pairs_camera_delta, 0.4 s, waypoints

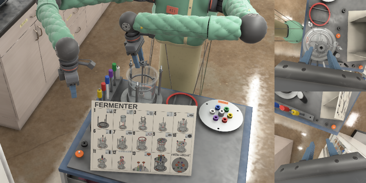R -259 -2 1479, -2 73 68, 29 66 -70, 39. L 10 -136 1688, 21 77 60, -33 64 -70, 48. Base. Camera 1304, 2 -73 -68

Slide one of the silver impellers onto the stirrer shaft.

R: position x=+0 y=+0 z=+0 | L: position x=+0 y=+28 z=+25 rotation rx=+0.1 ry=-0.1 rz=+0.1 grip=-10 | base forward=+0 left=+0 turn_left=+0.0
